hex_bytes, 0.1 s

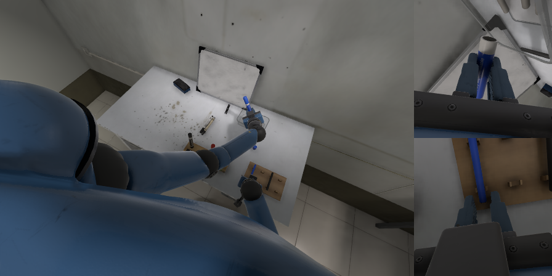R 205 828 212, 20 91 37, 88 0 -47, 24. L 244 747 585, 7 43 90, -89 44 -14, 19. Base. Camera 1603, 0 87 49, 100 0 0

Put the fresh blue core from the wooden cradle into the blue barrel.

800800800800800800EAC800800800800800800FFF800800800
